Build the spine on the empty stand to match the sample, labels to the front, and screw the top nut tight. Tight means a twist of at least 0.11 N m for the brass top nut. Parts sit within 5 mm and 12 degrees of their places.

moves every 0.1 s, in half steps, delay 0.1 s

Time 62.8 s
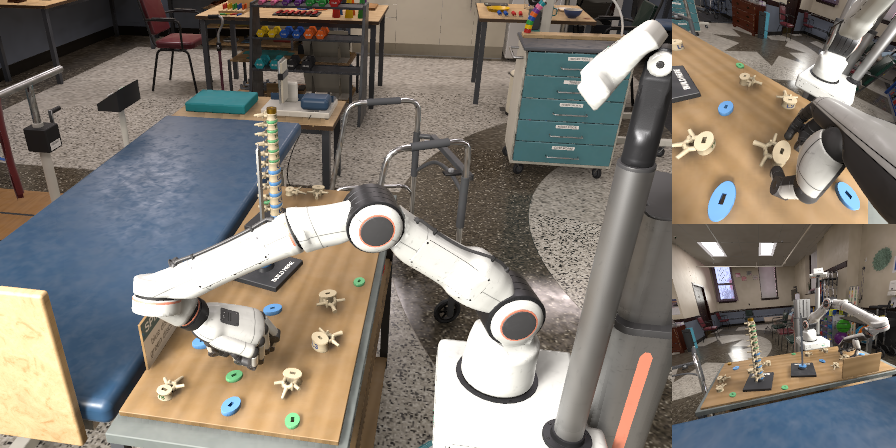C528 R450714508498594534600499509036t522527665i522606665m509562606r486558594l470556585e516621488

R502506501t502504491
R502498501499502502500t502504495i501496496
Rt500499503i500499500
R502498501t499501504i500498500m500500498r500500499l501500499
Rt499504502i501496499m500499495r500500496l501500496
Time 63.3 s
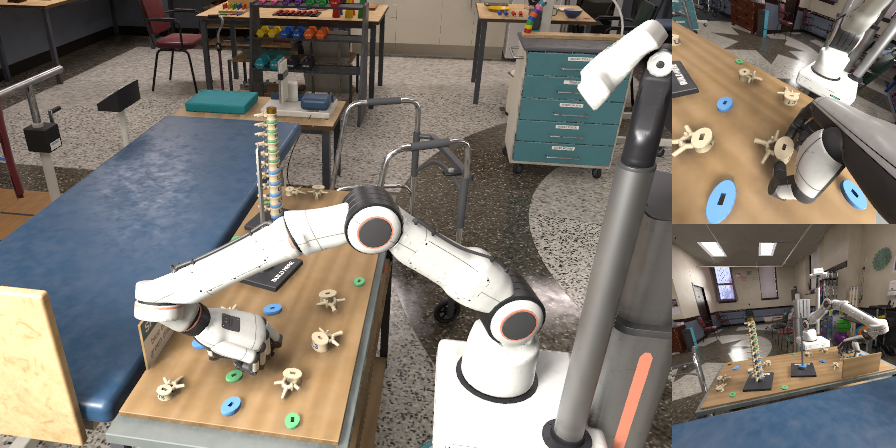C528 R450716508497594534600500508030t523530658i523601657m509562606r486558594l470556585e516621489

Rt500506499i501495499
Rm500500495r500500496l501501496
Rt501507495i501494498m500500495r500500496l501501496
Rr500500496
Rt501506495m500500496r499501496l500501497
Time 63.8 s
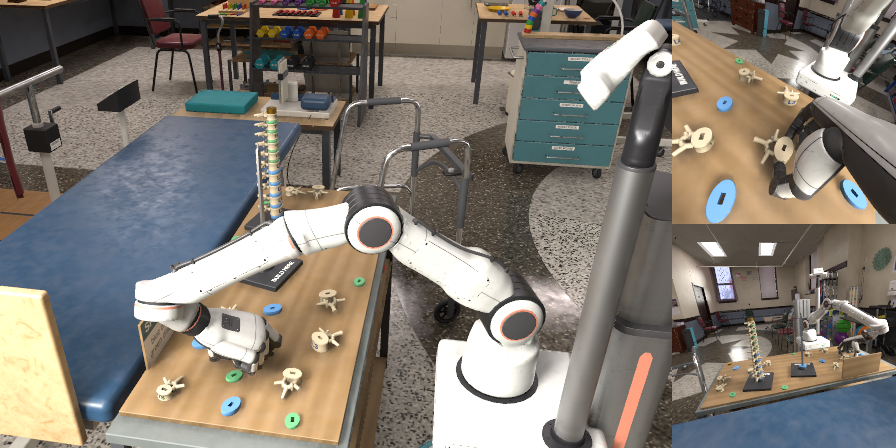C528 R450716508497594534600500508027t522533658i524600657m509562598r486557588l470557579e516621489

Rt501506497m500500496r499501496l500501497
R502488501m500500496r500501496l500501497
R502472501m500501496r500501496l500501497
R499446512499496502500
R499422529496492502500m500502498r499502498l500501498
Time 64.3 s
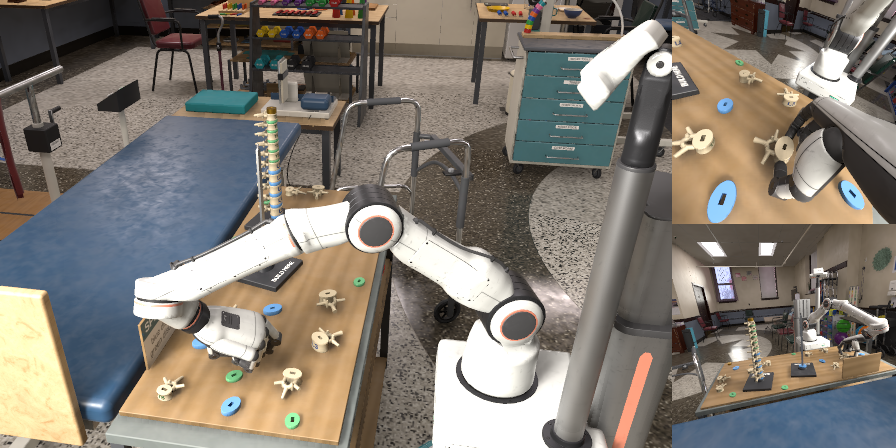C528 R450712508497594534600500508027t523533655i524600657m509562591r486559581l469559574e517618489

R499406552492486501500
R502406576489478502500
R503408594488472503500m500501499r500502499
R509410600488470506500
R511412600491470506500
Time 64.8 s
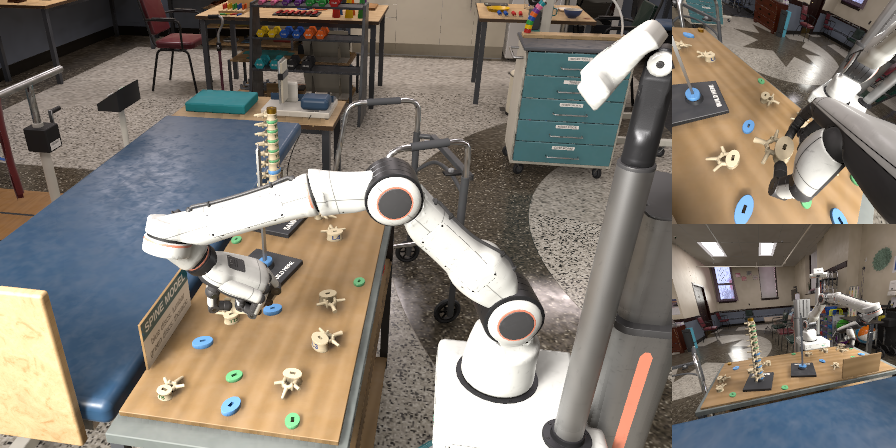C528 R449688526489597523596505527028t523533655i524600657m509564589r486561580l469559572e530606497

R515410598492468507500
R520408594495466506500
R526402590497466508500
R530402584498466506500
R537400582501466506500
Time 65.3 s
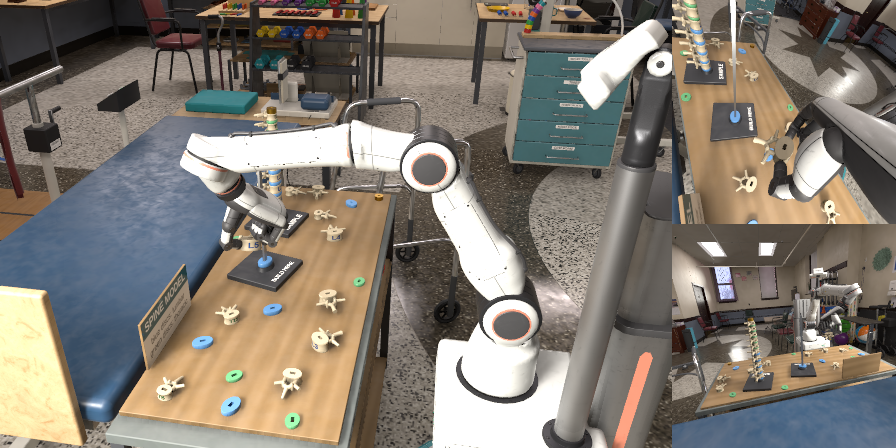C528 R454663550478597510583514554028t523533655i524600657m509565589r486561579l469559572e547595504

R540400581504466505500
R539404578506466505500
R538406580511466505500
R537406582514464505500
R533408581516466505500
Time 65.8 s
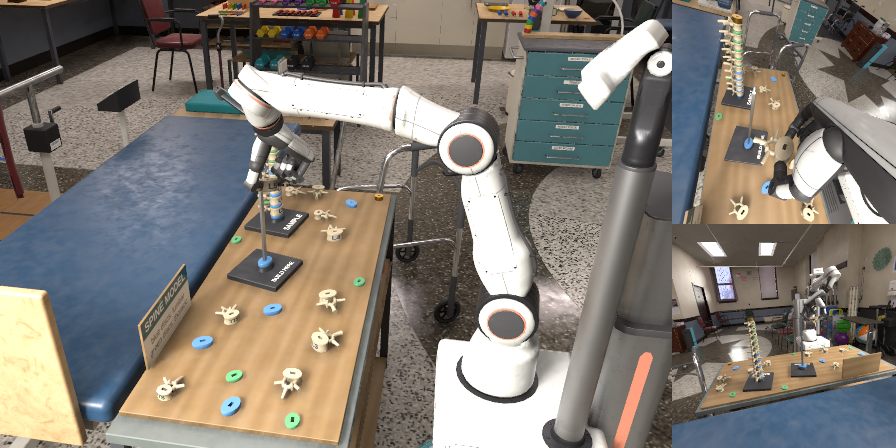C528 R464637572471596505560514579028t523533655i524600657m509565589r486561579l469559572e564589505

R529414576519468504500
R520432564520474503500
R509452551519480501500
R492480539514488501500
R480500525
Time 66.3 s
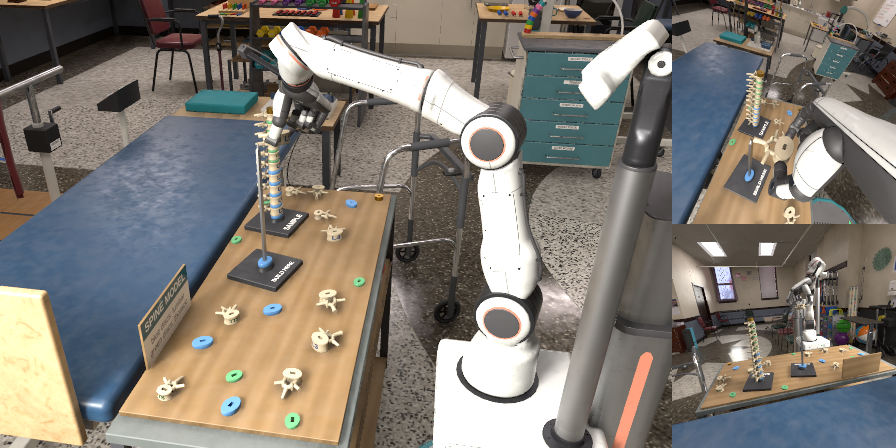C528 R469619589469595510539503592028t523533655i524600657m509565589r486561579l469559572e570587504

R478510513503498502500
Rt501505499i501493497
R500500500502500501500
hold
hold
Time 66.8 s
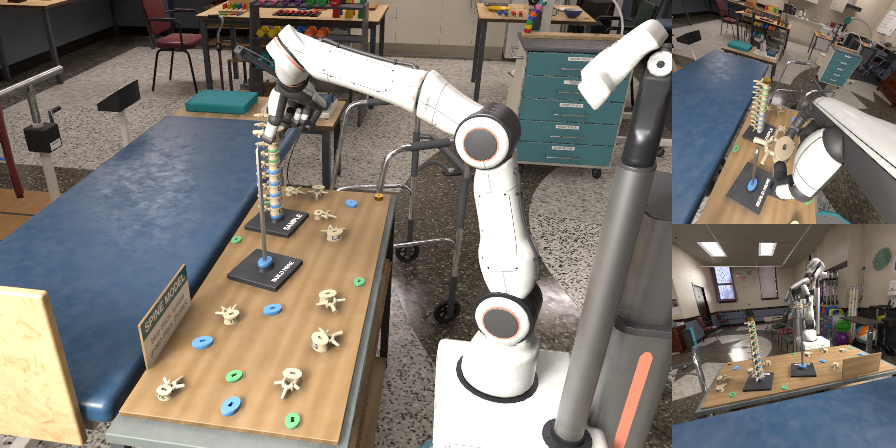C528 R466620593468594512536500593028t523532655i524599656m509565589r486561579l469559572e568588506

hold
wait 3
R493500502502502501500
R481502506503504502500
R467502508505506504500
R459504512508508503500
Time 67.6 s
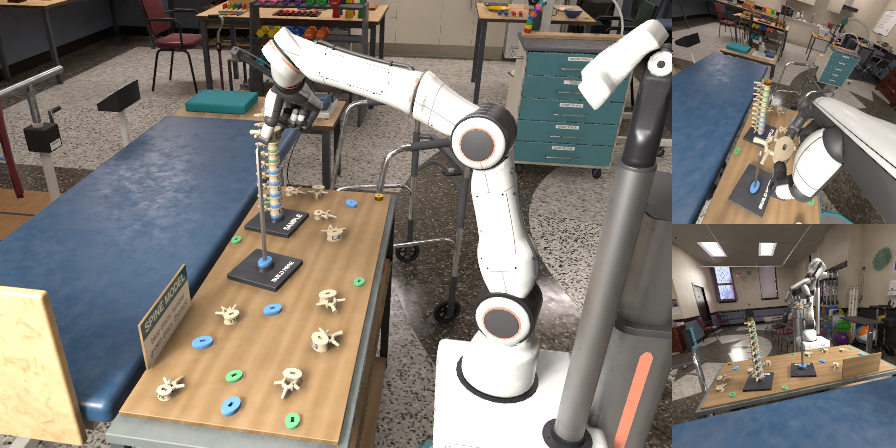C528 R461620594467593515539498592029t523532655i524599656m509565589r486561579l469559572e564589507

R459508512
R465512511
R480512507
R493512502
R502510501
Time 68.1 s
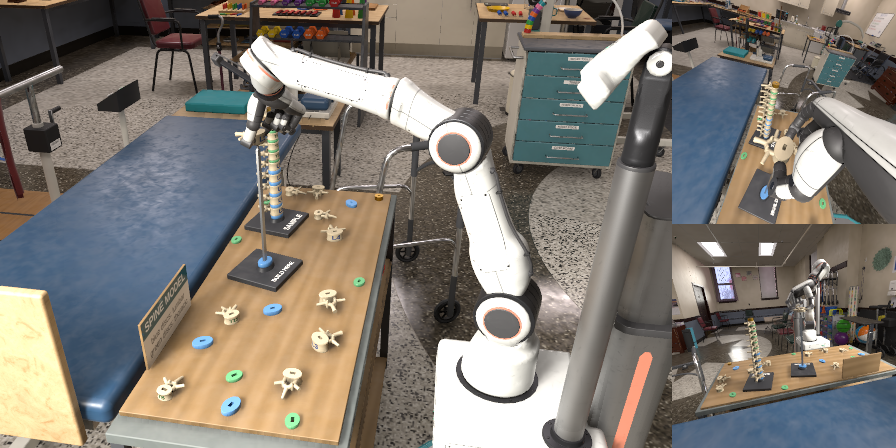C528 R453624596467593518541497591029t523532655i524599656m509565589r486561579l469559572e557592510

R503508500
R503508500
R504506498
hold
R503500500
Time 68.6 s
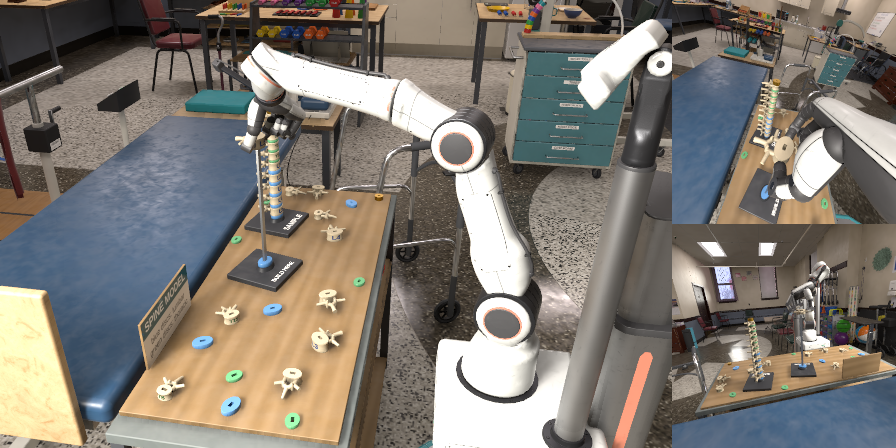C528 R454626596467593518541497591029t523532655i524599656m509565589r486561579l469559572e558591509

hold
hold
R501506498
R501514498
R503520500
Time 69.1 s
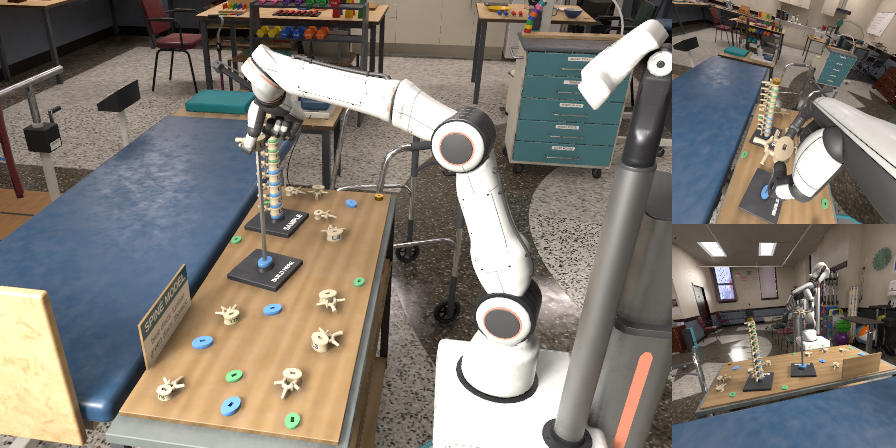C528 R453628596467593518541497591029t523532655i524599656m509565589r486561579l469559572e558591509

R503524500
R503542500
R501562498
R503584500
R504600498
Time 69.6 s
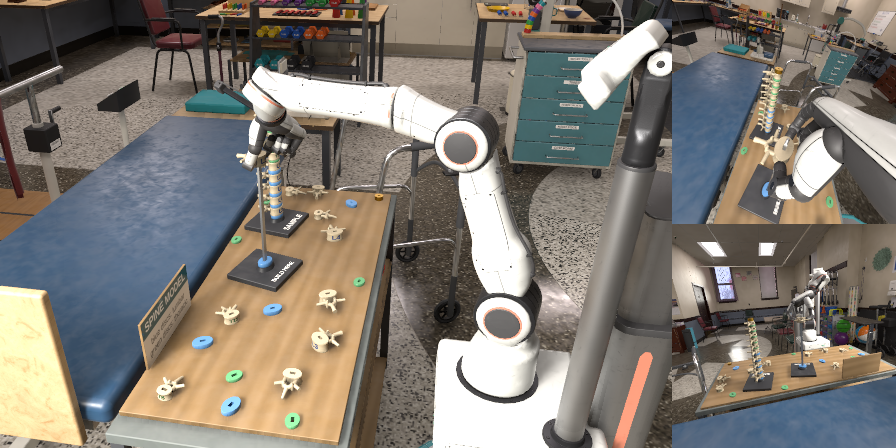C528 R453642597467593518540497591029t523532655i524599656m509565589r486561579l469559572e560591509

R503608500
R501608498
R501606498500502500500
R504606498
R503606500
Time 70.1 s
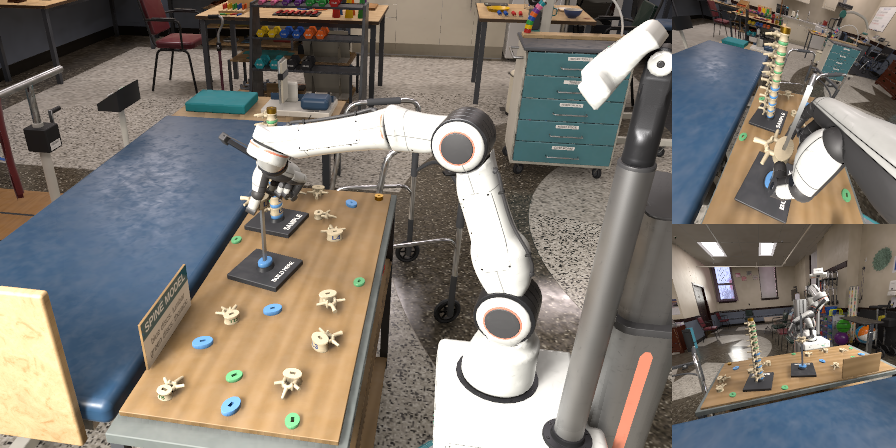C528 R453673597467593518541497591029t523532655i524599656m509565589r486561579l469559572e557592510

R503604500
R503604500
R503602500
R503586500
R503564500
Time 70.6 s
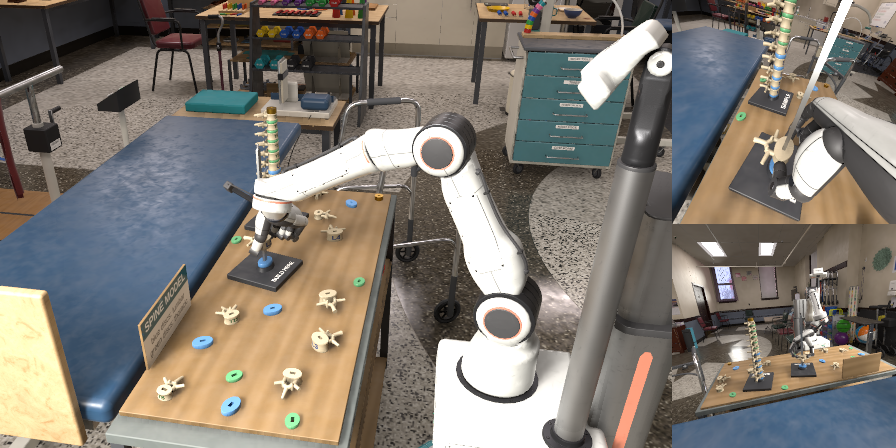C528 R453701597467593518541497591029t523532655i524599656m509565589r486561579l469559572e549596514

R503538500
R501520498t500505499i500496499
R501508498t500502500i500499500
Rt500499500i500501500
R503498500t500498500i500501500
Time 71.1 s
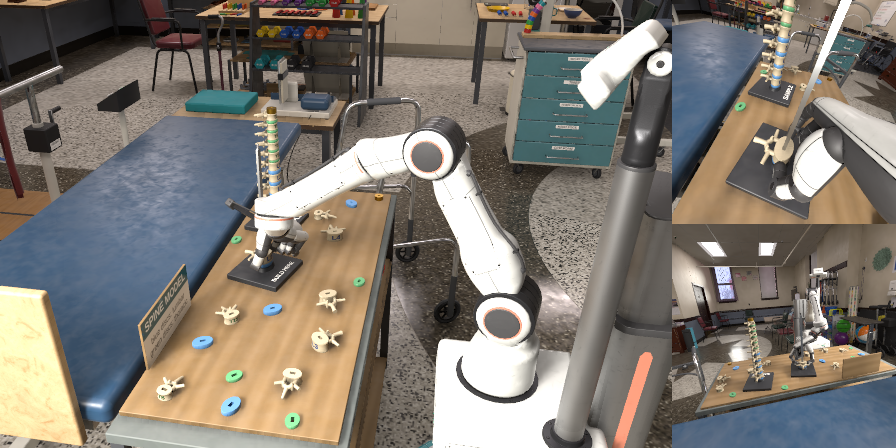C528 R453707597467593518541496591029t523532655i523600656m509565589r486561579l469559572e546597515

Rt500498500i500501501
Rt499498502i499502503
Rt499497503i499503505
R503496500t499498504i499502503m500499504r500499502l500499502
R503482500t500500502m500499508r500500505l501496504
R505466496m500499508r500499507l500499506
R511454485t500502500m500500508r500495507l501499504
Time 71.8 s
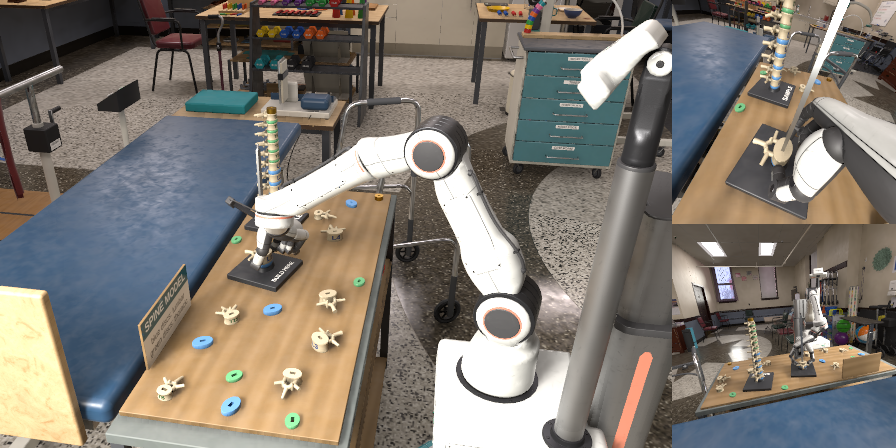C528 R453705597467593518541496591035t522528659i522604661m509563595r486561583l469557575e547597514

R517456473497502500500t501505495i501497495m500499509r500497510l501499508
R519476454494504498500t500503499i500498500r500498507
R516502435492504497500t500504499i500497500m500499501r500501501l501500502
R505520412494498495500t500501499i500501500m500500501r500500501l500500501
R490520401494492495500t500500501i500498498m500499500r499500500
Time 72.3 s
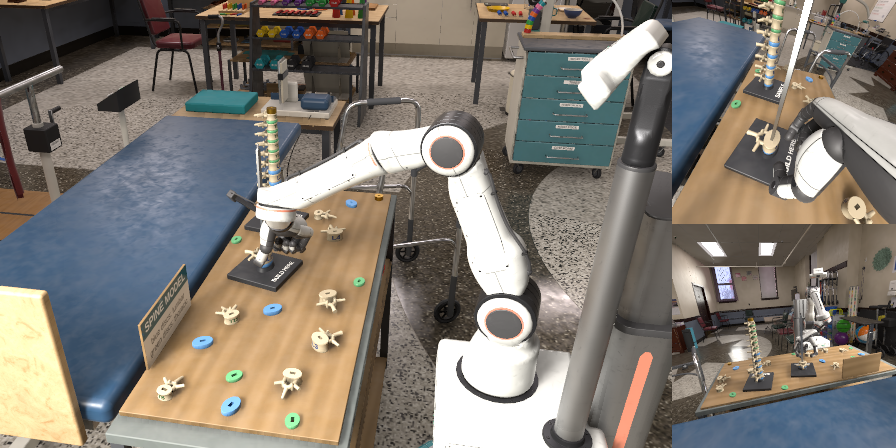C528 R457699584468594516543500590027t522533657i523601660m509562604r486557592l470556583e553593510

R468512395495482496500t500502501i501496498m500500497r500500497l500500498
R453502391498474499500t501500498i501499498m500500501r500500501l501500501
R451500387498472499500t501500499i500501500m500500501r500500501l501500501
R454504387498472499500t501499498i500502500m500500503r500500502
R458502385497472500500t500500499i500501500m500500501l500500501
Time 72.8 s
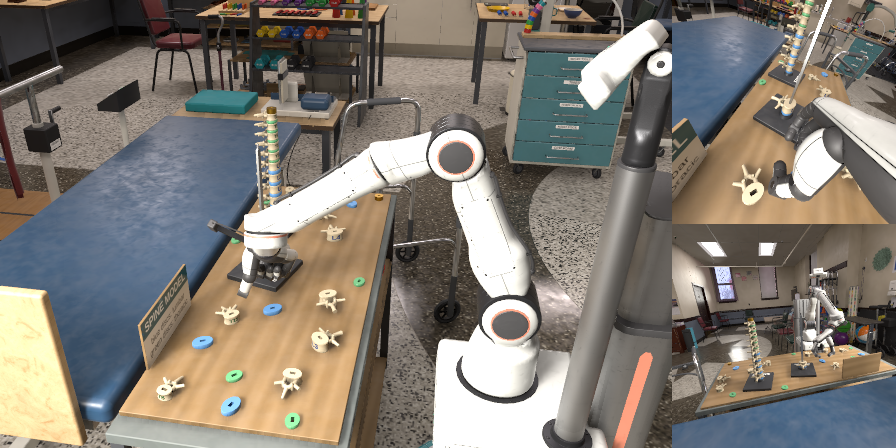C528 R447702555469595508525500597026t523533656i524600657m509562605r486557593l470555584e553592502

R462500383499472502500i500500499
R464496387499470502500
R465498398498472503500
R472506420498478503500
R477520444498484503500
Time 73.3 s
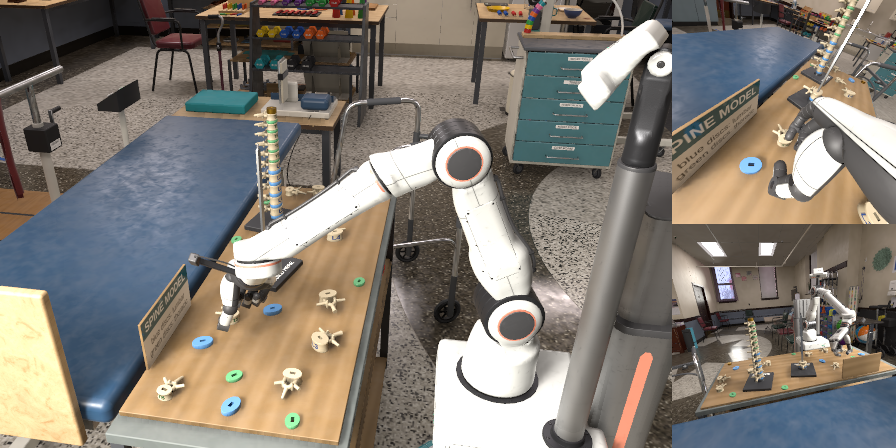C528 R436702523467594501499499600026t523533655i524600656m509562605r486557594l470555585e552592494

R482530470
R487532488
R493520500
hold
R502496501500498500500
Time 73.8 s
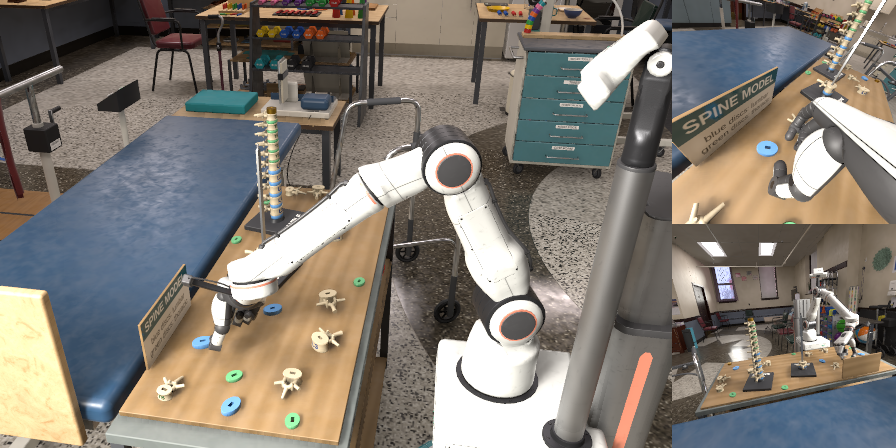C528 R432708519466594499496500600026t523533655i524600656m509562606r486557594l470555585e548594493

hold
hold
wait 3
R502498504
hold
R502498501
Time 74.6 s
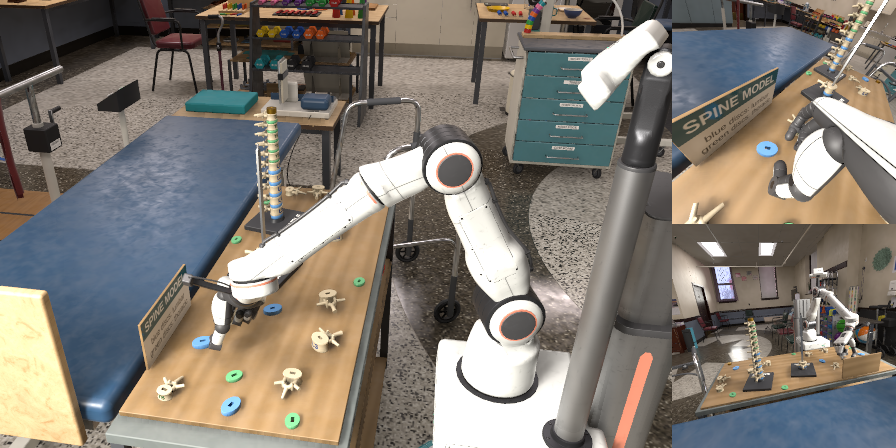C528 R432708519466594498495500600026t523533655i524600656m509562606r486557594l470555585e548594494

hold
hold
R490502503
R475508507
R464524508
R462534507
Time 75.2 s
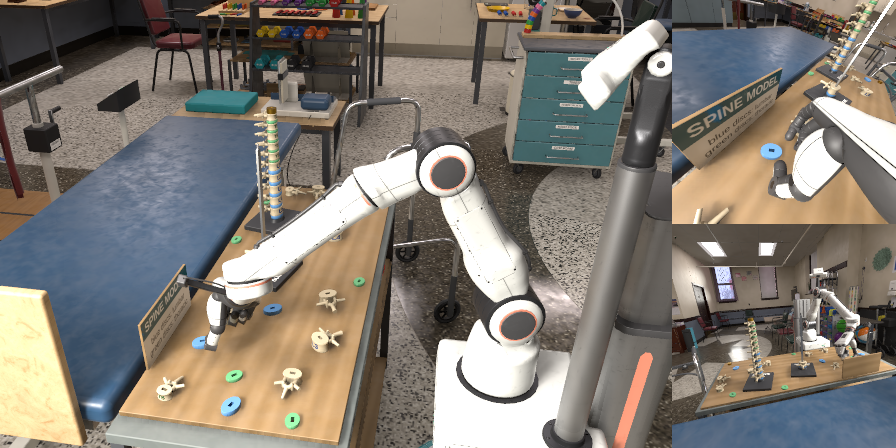C528 R427711520466594498495500600026t523533655i524600656m509562606r486557594l470555585e543597494

R476534505
R492526504t500504500i500497500
R502514501t501506500i501495500
R502506501t501506500
Ri500495500
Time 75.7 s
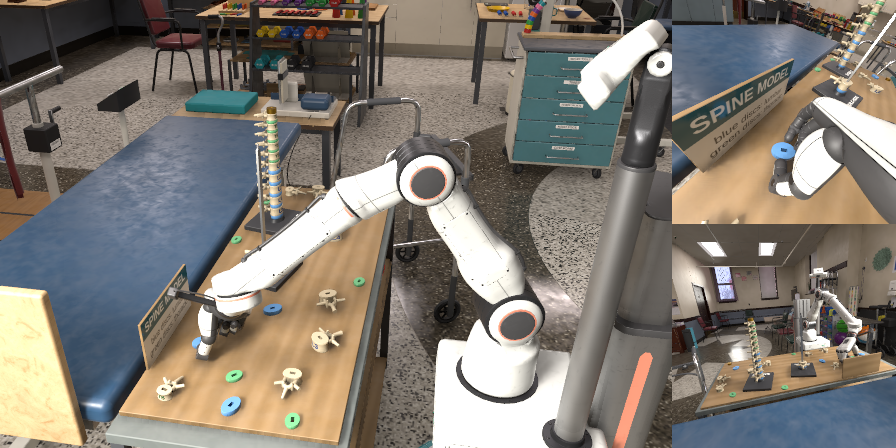C528 R424717521466594498495500600020t524538655i524596656m509562605r486557594l470555585e538600494

Ri500495500
Rt500502500i500495500
Rt499498500i500499500
R503498500t500500499i501498499m500500499r500500499l500500499
Rt500503498i501496498m500500495r500500496l501500496
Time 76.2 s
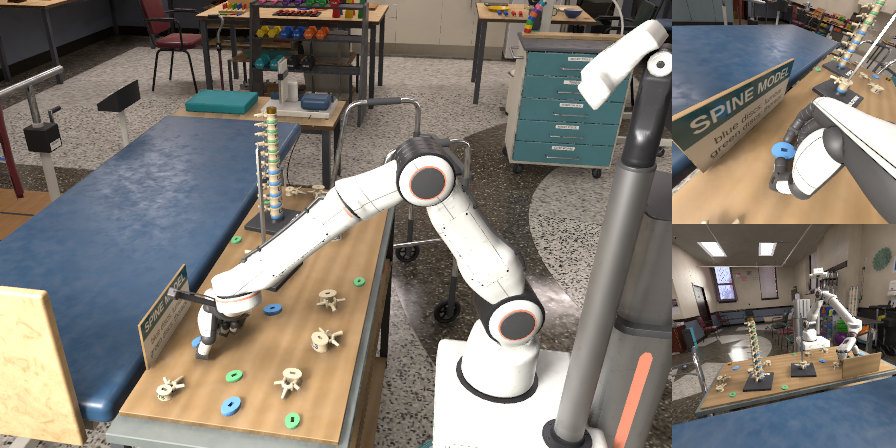C528 R424717521466594498495500600017t524539655i525592657m509562605r486557593l470555585e538600494

Rt501505498l501501496
Rm500500495r500500496l501501496
R502496501t501506498i501495498m500500496r500500496l501501496
R502482501m500500496r500501496
R499460504m500500496r500501496l500501497
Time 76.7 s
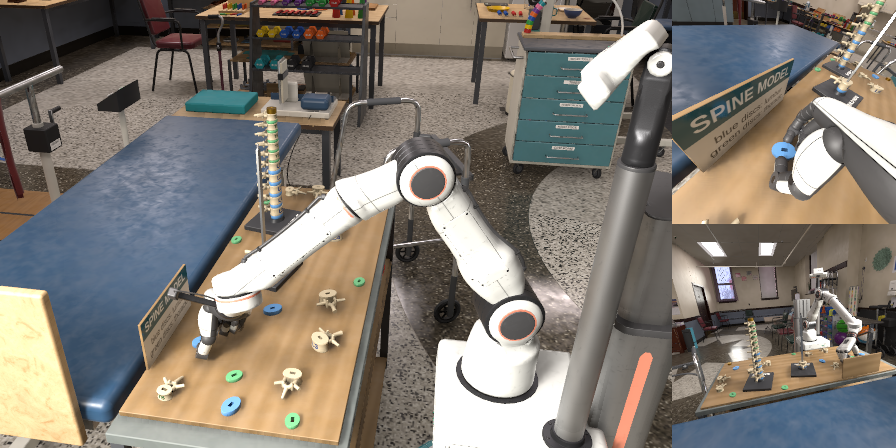C528 R424716521466594498495500600014t525541654i525591656m509562597r486557587l470557578e538599494

R495430516498500499500i500494499m500500496r500501496l500501497
R489406532498496496500t500505499m500500496r500501496l500501497
R487396552498492493500m500500496r500501496l500501497
R485394568496488492500
R487396579496486492500m500502497r499502498l500501498
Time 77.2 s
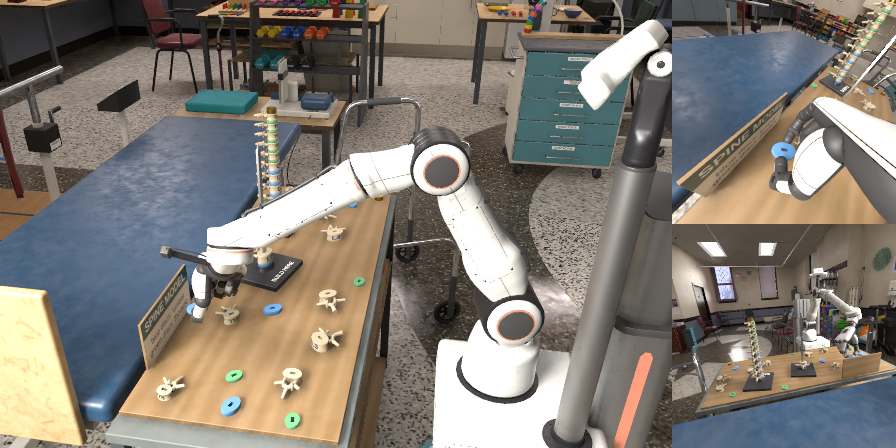C528 R421696529470595496491502600014t524540654i525590657m509562591r486558581l469558574e544596496

R490396582496484495500
R495396581495480496500
R500394582497478498500
R505396581498478499500t501506498r500502499
R508396578499478502500
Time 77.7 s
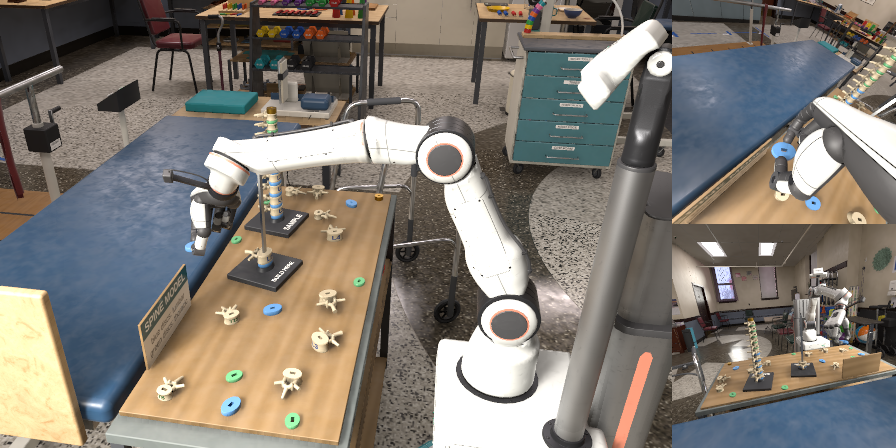C528 R420665553477596486472507596015t524540654i525590657m509564589r486560580l469559572e550594505

R512394575499476504500
R514392572501476508500
R521392570503478510500
R528394567505478511500
R535398570506478512500
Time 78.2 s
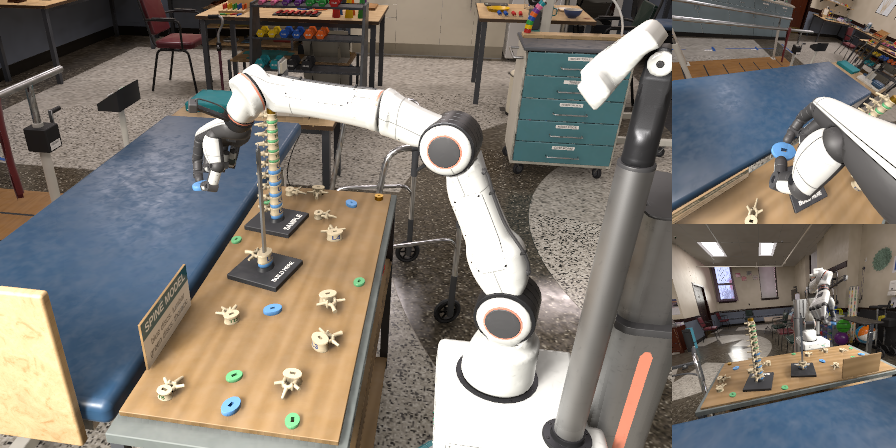C528 R425636572475595482452504588015t525540654i525590657m509564589r486561579l469559572e553593512

R546404573506480512500
R559418578506480509500
R571434582506480505500
R582458585503480502500
R589478582500480500500
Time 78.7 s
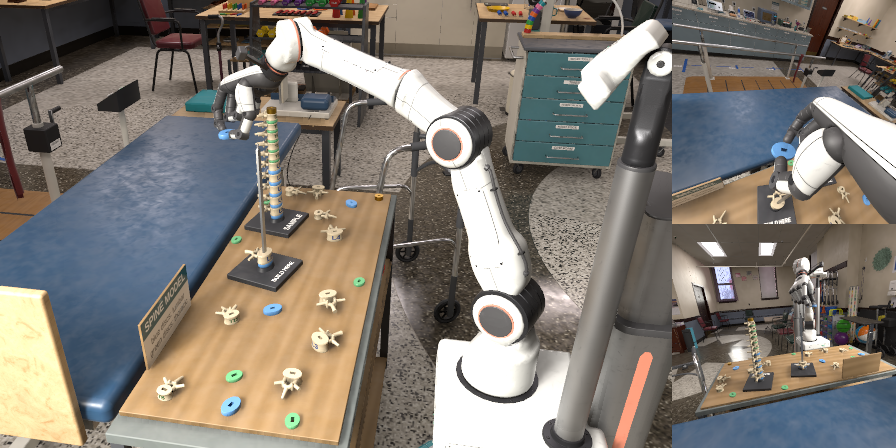C528 R439618591473594482437497578015t525540654i525590657m509564589r486561579l469559572e557593518

R585494570497480498500
R574504551497482498500
R558514535498486499500
R543522519497488500500
R518522499
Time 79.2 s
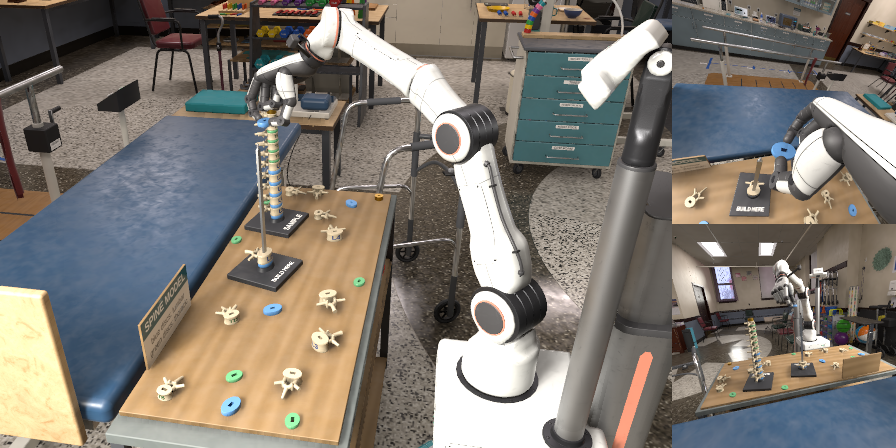C528 R459618606477594475425499566015t525540654i525590657m509564589r486561579l469559572e562594526

R499520484498498499500
R492512484
hold
R501498498501500498500
hold
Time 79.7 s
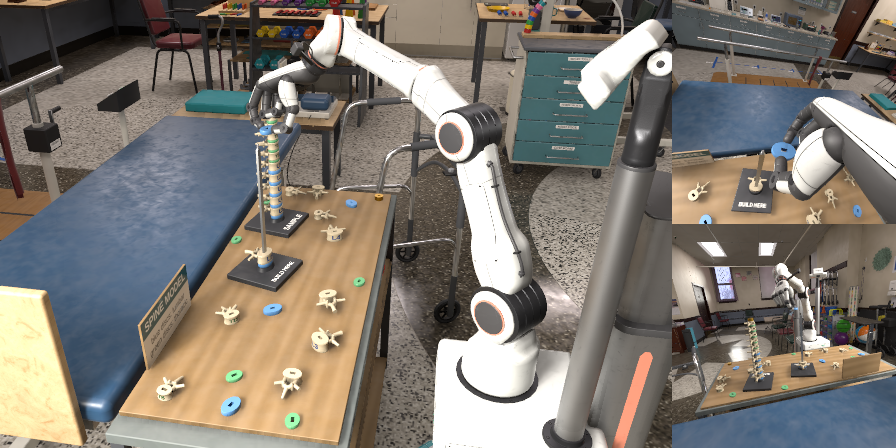C528 R459622604478594474424500565015t525540654i525590657m509564589r486561579l469559572e563594525

hold
hold
hold
R502496497
R502496494
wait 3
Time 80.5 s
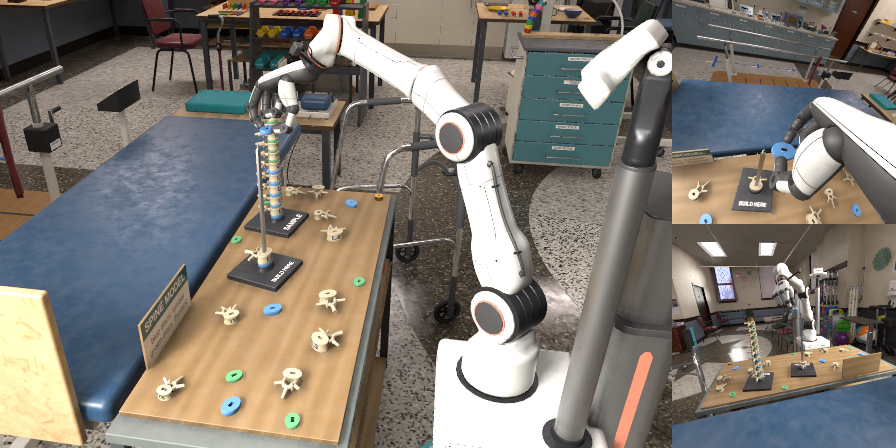C528 R459622604478594474424500565015t525540654i525590657m509564589r486561579l469559572e563593525

R496500492500498500500
R489500482500496500500
R481504471500494500500
R479506465501494498500
R481512469
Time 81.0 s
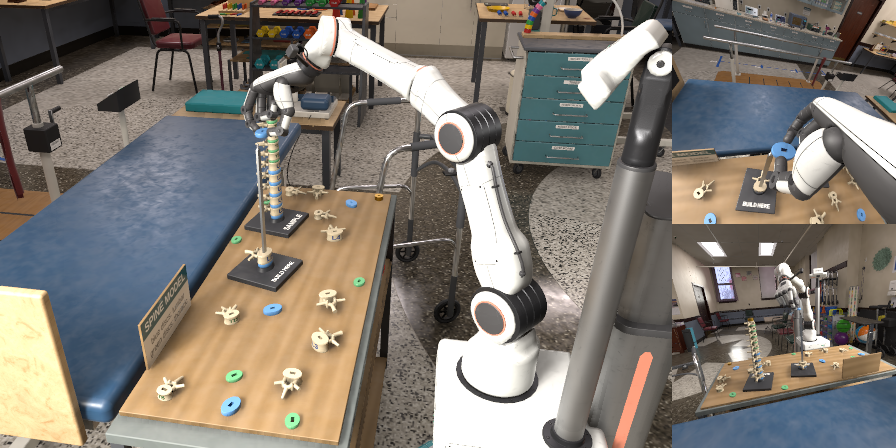C528 R455623599480594473421501562015t525540654i525590657m509564589r486561579l469559572e562593523

R488514479
R495514489t500505499i501494497
R500510497
R503508500
R503508500
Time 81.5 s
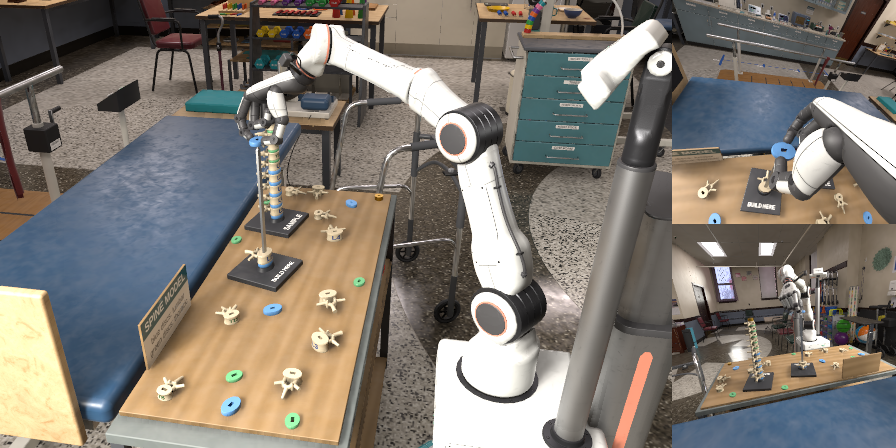C528 R453627596480594473421501562016t525540655i525590656m509564589r486561579l469559572e563592522

hold
hold
hold
R501506498
R501514498
R502518497
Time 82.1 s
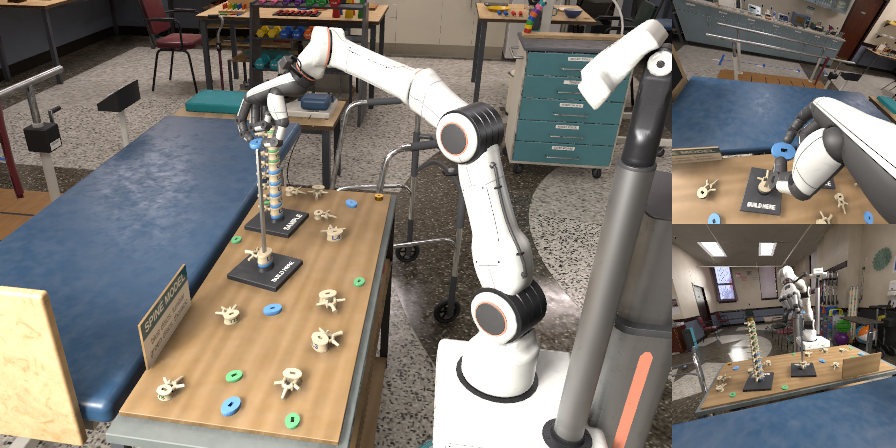C528 R453629596480594473421501562016t525540655i525590656m509564589r486561579l469559572e563592521

R504520498
R503530500
R503544500
R501566498
R501586498
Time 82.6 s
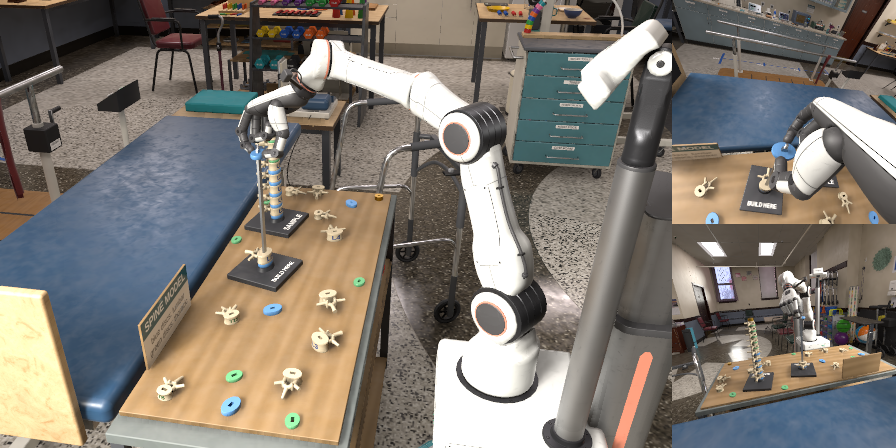C528 R453638596480594473421501561016t524540655i525590656m509564589r486561579l469559572e564592520

R501602498
R501604498
R503606500
R503604500500502500500
R501606498
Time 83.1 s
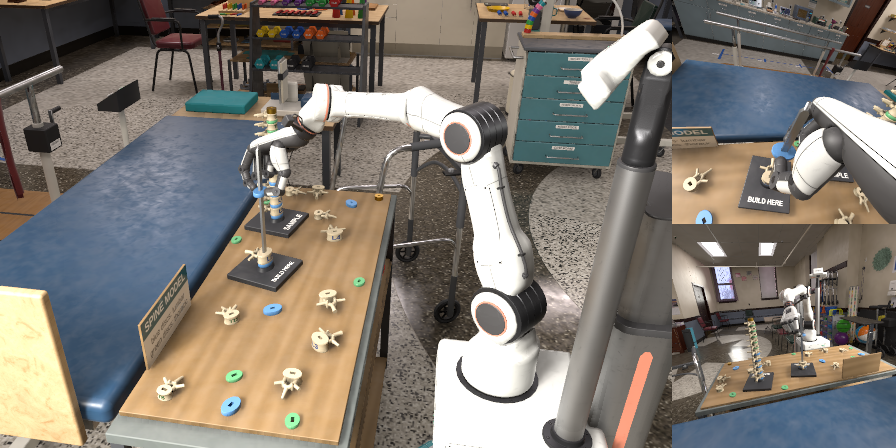C528 R453665596480594473421501561016t524540655i525590656m509564589r486561579l469559572e564592521

R501608498
R503606500
R503600500
R501584498
R501564498
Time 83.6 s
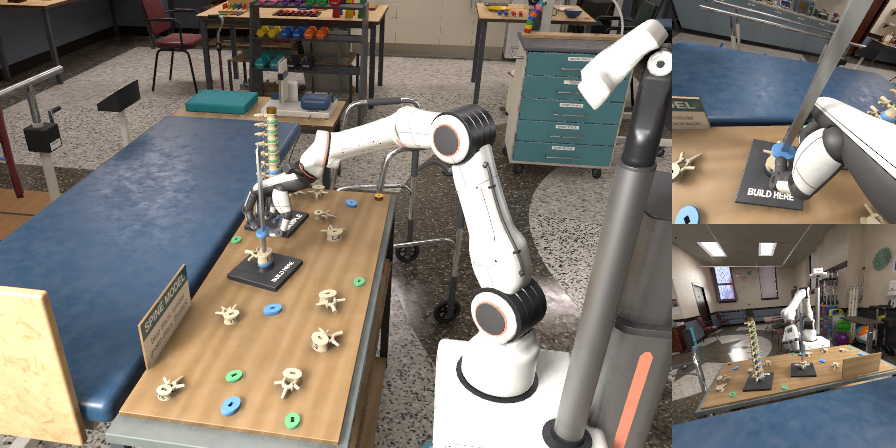C528 R453692596480594472421501561016t524540655i525590656m509564589r486561579l469559572e560595525

R503538500
R503520500t501504498i501496498
R501506498t500501500i500499500
R501502498t500499500i500501500
Ri500501500
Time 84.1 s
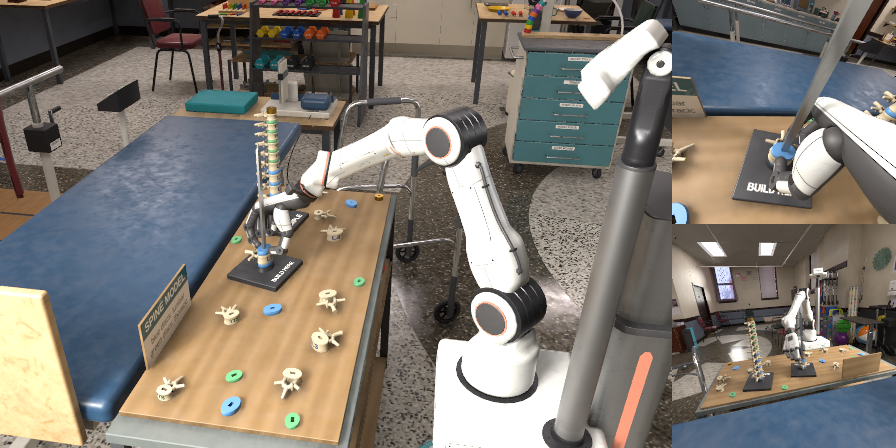C528 R453702596480594473421501561016t525540655i525590656m509564589r486561579l469559572e557596528

Rt500498500i500502500
Rt499497500i499502500
Rt499494500i499506500m500499503r500499502l500499502
Rt499497500m500499508
Rm500498510r500497508l501497507
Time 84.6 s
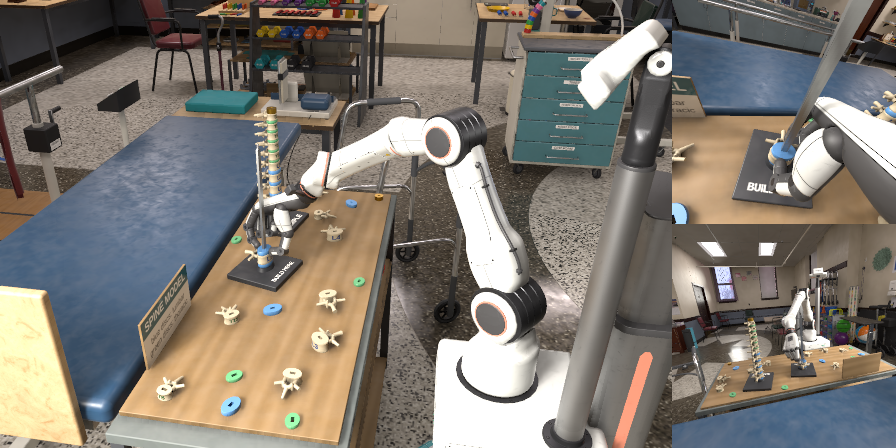C528 R453702596480594473421501561022t524536655i524595656m509563590r486561580l469559572e557597528

R501496498m500499510r500498505l501498505
R502482501m500500508r500498509l502497505
R505464504500502500500t500499500i500502500r500499507l501499506
R516450512495508496500t498494506i498507507r500499506
R527450520490514493500t496495506i498507508m500500501l500500502
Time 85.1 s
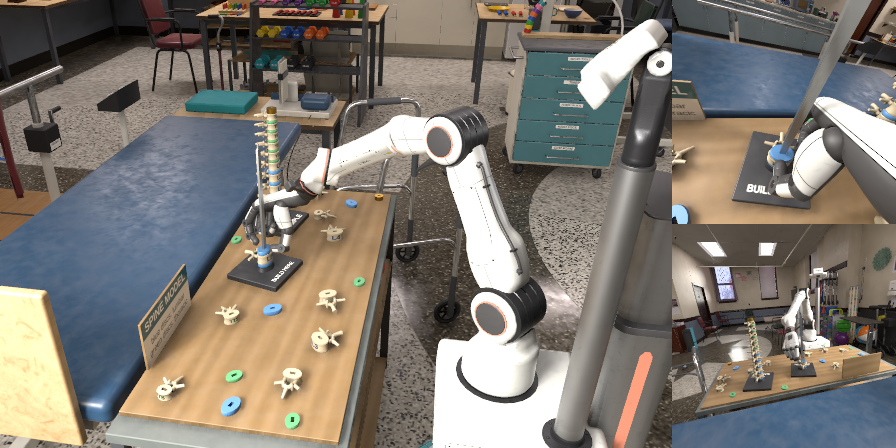C528 R453698597480594472422502562026t523534655i523599657m509562604r486557592l470555582e559595526

R540470529483528490500l500501501
R553490536477542483500t498499502
R556504538477550481500
R556508538478554479500t500499501
R553510536483556480500t502499501
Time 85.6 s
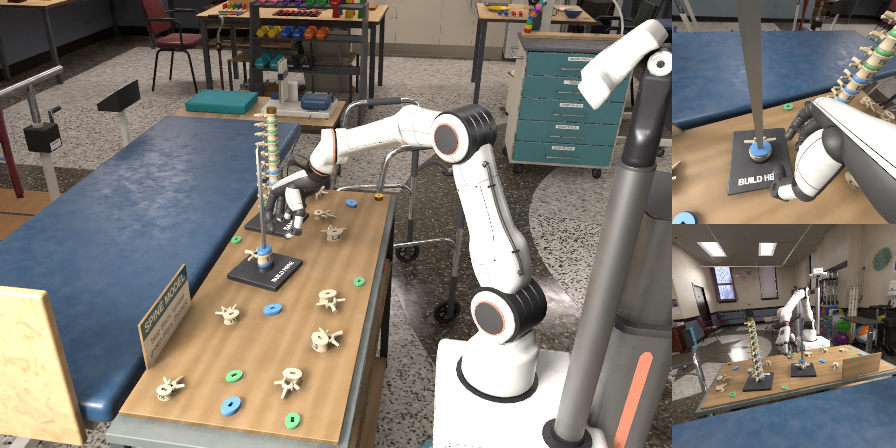C528 R464693604480591464445520581034t520529662i522606664m509562605r486557593l470556584e561595527

R550508534485556479500
R543504529488556479500
R540504527494558478500
R538504525499558477500
R537504524504558478500
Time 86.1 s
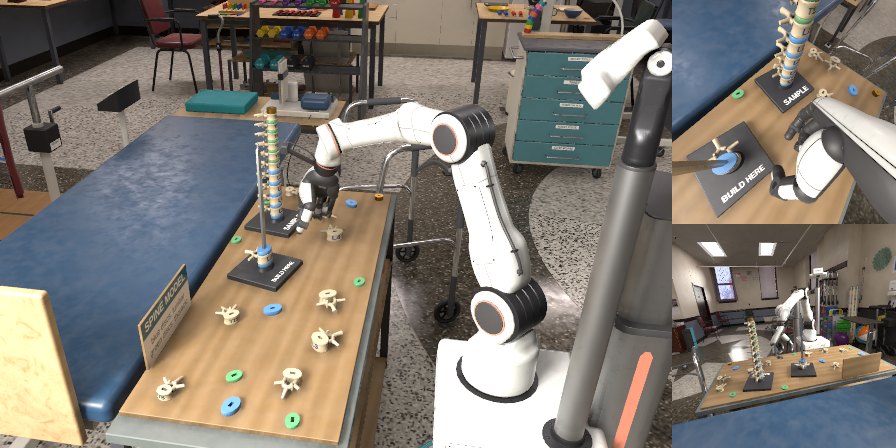C528 R478695614474590465505537593035t522528663i522606664m509562605r486557593l470556584e560595528

R535506523507558480500
R533508522510558483500
R535510520513558482500
R534510518515560483500
R537508514518560486500
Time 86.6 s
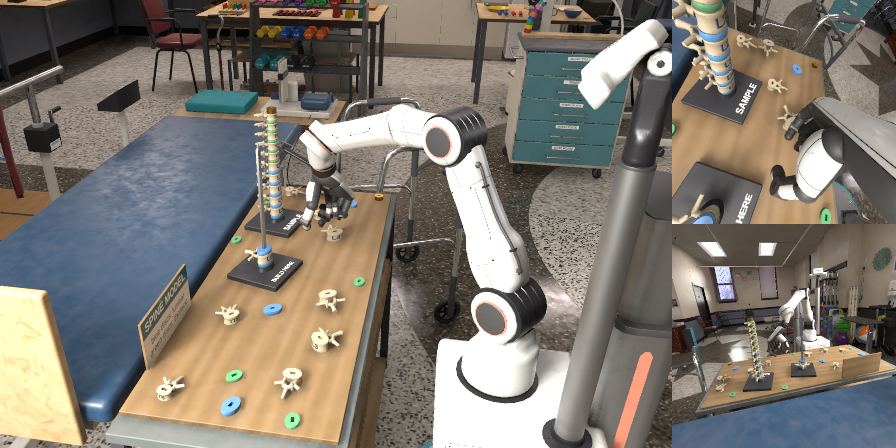C528 R487696622474595485554527580035t522528663i522606664m509562605r486557594l470556584e557597528

R538504513522558487500
R538502513525556489500
R537504514529554491500
R532510514528546493500
R526518512525538493500
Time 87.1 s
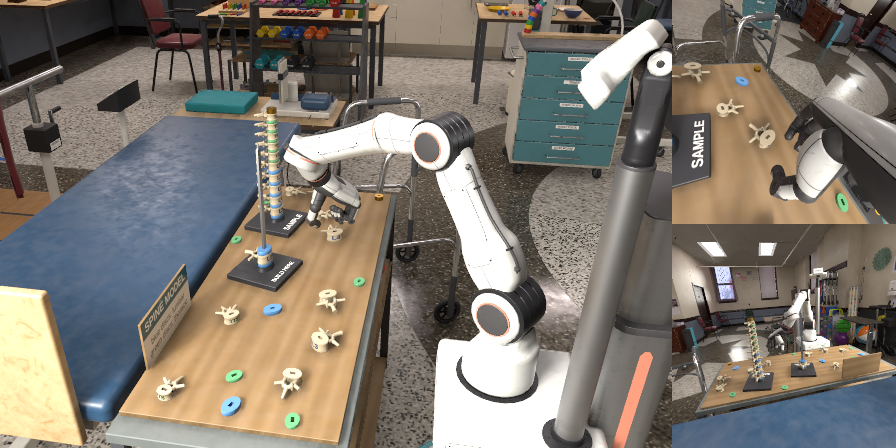C528 R498697629484596522591506540035t522528663i522606664m509562605r486557593l470556584e550600530

R513528512516524495500
R505534511507510498500
R502524507
hold
hold
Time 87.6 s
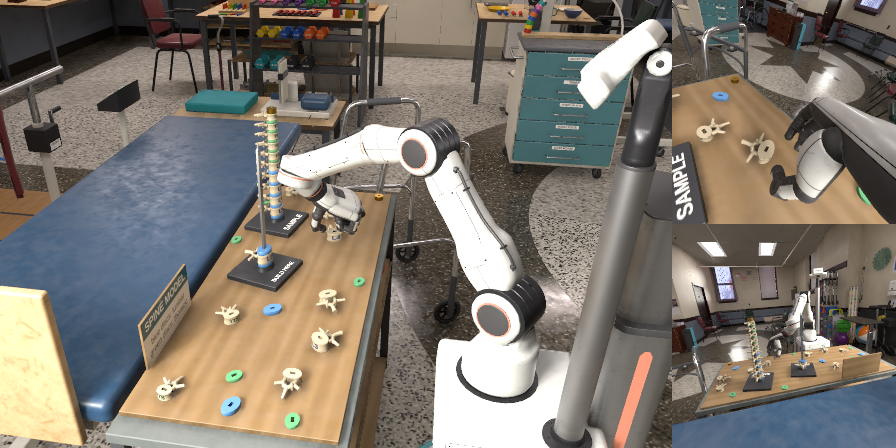C528 R501704632491594533597500526035t522528663i522606664m509562605r486557594l470556584e546604533

hold
R500498510
R501502523
R501512533
R500524537
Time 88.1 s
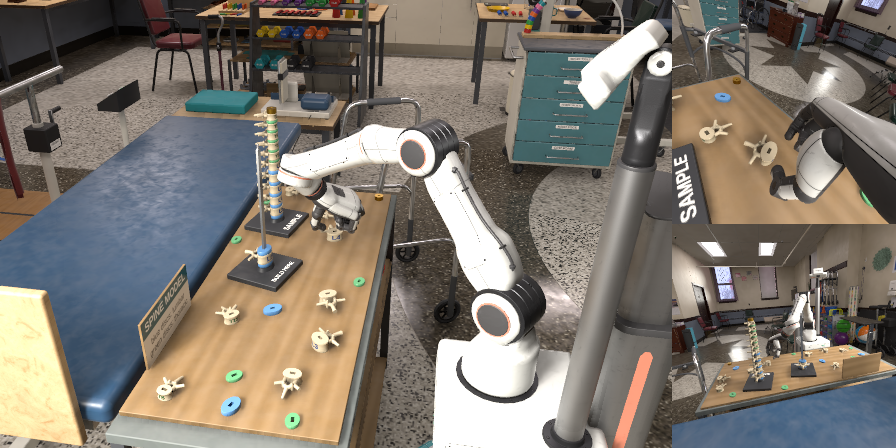C528 R501704636491594533597500526035t522528663i522606664m509562605r486557594l470556584e545606536

R499536529
R501544516
R502536504
R502522501t501502495i501497495
R501510498t502505492i502495492
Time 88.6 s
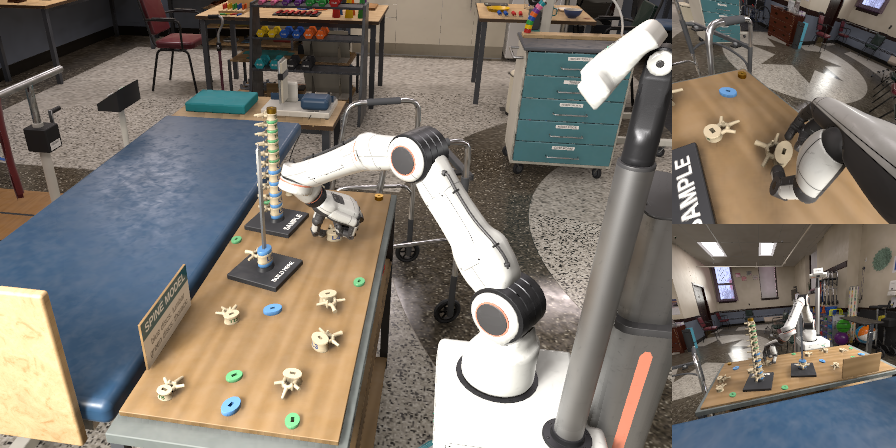C528 R501714641491594533597500526034t522528663i522605664m509562605r486557594l470556584e542611540

Ri501496493
Rt501503496i501496497
R501498498t499499503i500499500
Rt499501504i500497501m500500498r500500498l501500499
Rt500505502i501496499m500500495r500500496l501500496
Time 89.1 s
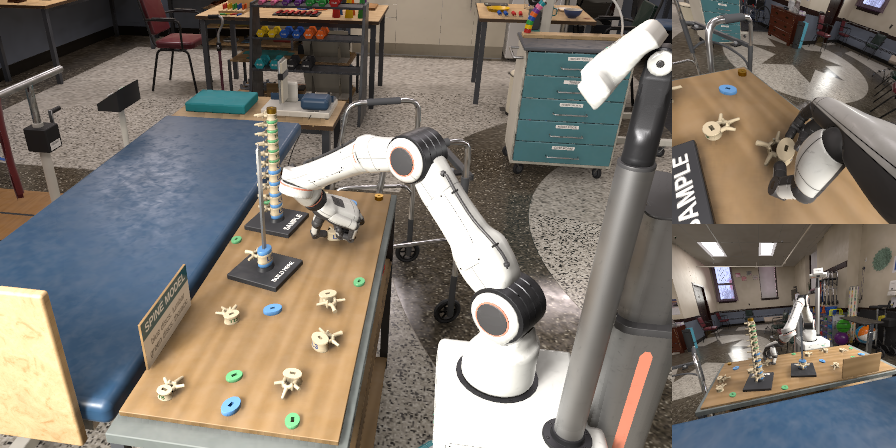C528 R500715641491594533596500526029t523531657i523600657m509562605r486557593l470556584e542611540

Rr500500496
Rt501506497i501496497m500500495r500500496l501501496
Rt501507494i500494498m500500496r500500496l501501496
Rm500500496r500500496
Rt501505496i501494499m500500496r499501496l500501497
